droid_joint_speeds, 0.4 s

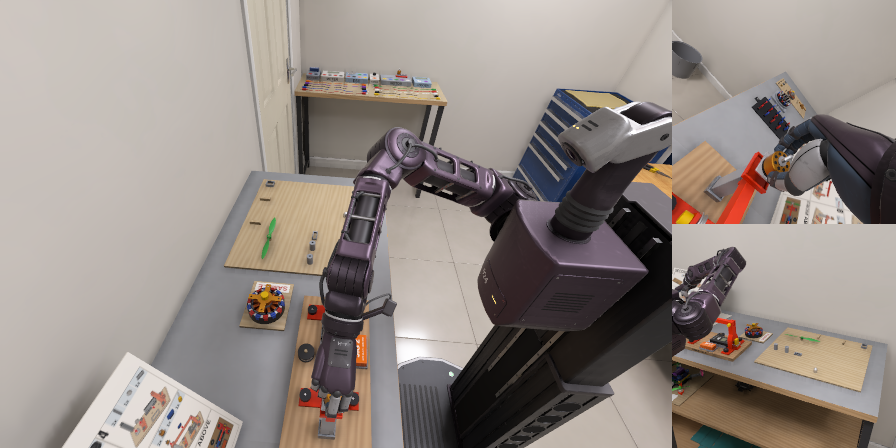R joints 116 -2 -115 88 124 -24 -20, 437 230 1064, 15 11 -98, -3 99 11, 22, tips 12 21 104, 20 55 106, 5 55 105, -9 36 47, -18 36 43. Torso joints 683. Base. Camera 444 426 1614, 2 -75 -66, -100 -7 4

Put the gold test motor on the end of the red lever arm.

[0.00, -0.01, 0.00, -0.01, 0.00, 0.00, 0.01, 0.91, 0.000, 0.000, 0.000, 0.000, 0.000, 0.000, 0.000, 0.000, 0.000, 0.000, 0.000, 0.000, 0.000, 0.000, 0.000, 0.000, 0.000, 0.000, 0.000]
